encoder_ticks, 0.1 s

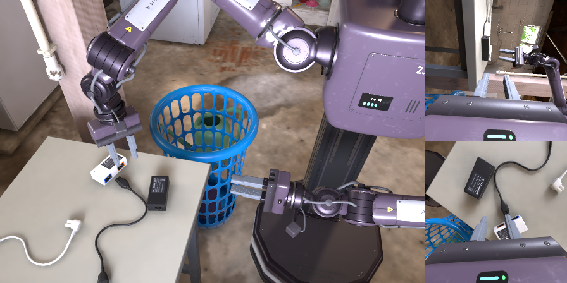R joints 24 124 -48 99 -59 34 42, 297 -596 886, 10 10 -99, 72 -70 0, 36. L joints 53 9 -100 96 9 3 142, 302 -315 861, -2 -100 -1, -1 -1 100, 30. Torso joints 609. Camera 806 -259 1532, -68 -15 -72, -22 98 0
2317,3464,1500,3178,1379,2431,2525,36,2654,2145,906,3142,2154,2085,3660,30,609

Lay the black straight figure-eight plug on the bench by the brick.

2327,3524,1533,3208,1348,2480,2531,36,2655,2145,907,3142,2153,2084,3661,30,608
